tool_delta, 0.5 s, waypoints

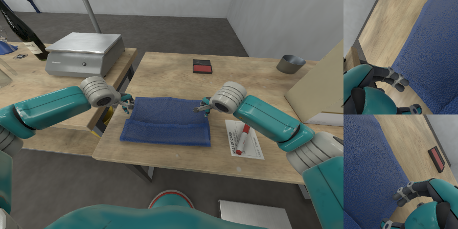R 124 349 274, 0 100 -6, -7 6 100, 24, tips 10 14 82, 15 48 83, 4 47 83, -6 27 44, -14 26 39. L -164 349 293, -1 100 -5, -20 -6 -98, 24, tips 10 -14 82, 15 -47 82, 4 -48 83, -7 -27 43, -14 -26 39. Camera 393, 0 80 60, 100 0 0

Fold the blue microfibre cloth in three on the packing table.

R486586492493500516501t500500500i500500500m500500500r500500500l500500499 L487414493506501484500t500500500i500500500m500500500r500500500l501500500
